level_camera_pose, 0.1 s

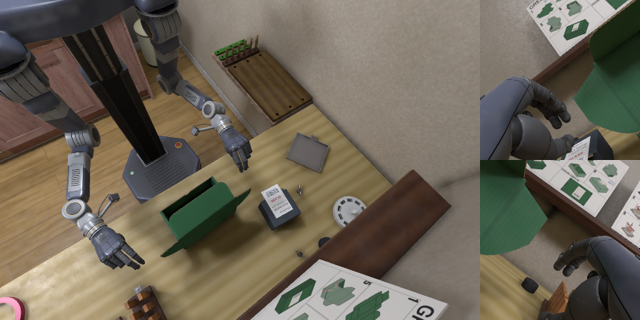R -265 829 34, 59 65 -48, 50 -76 -40, 55, tips 15 11 124, 24 82 126, 6 82 125, -10 41 66, -21 39 59. L 62 772 334, 40 63 -67, -32 77 55, 14, tips 15 -32 124, 23 -61 125, 7 -61 125, -10 -40 66, -22 -39 59. Base. Camera 953, 7 90 42, 100 -7 0
R434707258559565452550424460055t500500500i500500500m500500500r500500500l500500500 L515693333540563433468577555014t500500500i500500500m500500500r500500500l500500500 B500500500

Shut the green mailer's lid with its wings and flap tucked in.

L523700334536564432471577557014r500500499
